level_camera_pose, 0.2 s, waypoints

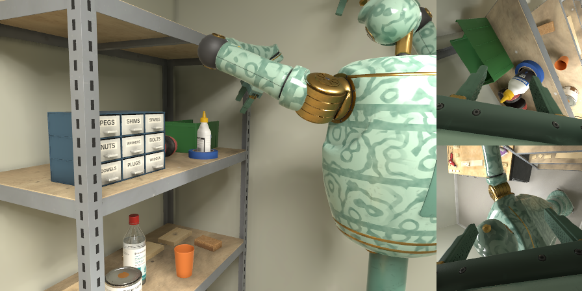R 385 -329 1036, -37 81 -45, 4 50 87, 110. L 87 1 1234, -42 78 46, 17 57 -80, 70. Camera 629, 0 13 99, 100 -2 0
R596418509463581455504550587110 L522500559458578546517557420070

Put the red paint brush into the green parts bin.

R596418509462581455504550587110 L522500558458577547518558421070
